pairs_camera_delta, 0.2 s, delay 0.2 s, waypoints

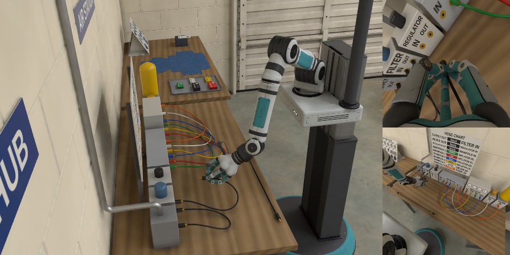R 78 218 1696, -73 56 39, 66 72 21, 6, tips 0 -11 141, 10 -5 143, 9 6 142, -9 7 142, -11 -5 143. Base. Camera 1118, -5 -87 -49

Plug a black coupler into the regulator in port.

position x=-82 y=+44 z=-12 rotation rx=+4.3 ry=-16.3 rz=-5.5 grip=+12 thumb thumb_x=+0 thumb_y=+17 thumb_z=-14 index index_x=-31 index_y=+11 index_z=-29 middle middle_x=-22 middle_y=-25 middle_z=-28 ring ring_x=+22 ring_y=-25 ring_z=-28 little little_x=+31 little_y=+11 little_z=-29 | base forward=+0 left=+0 turn_left=-0.1
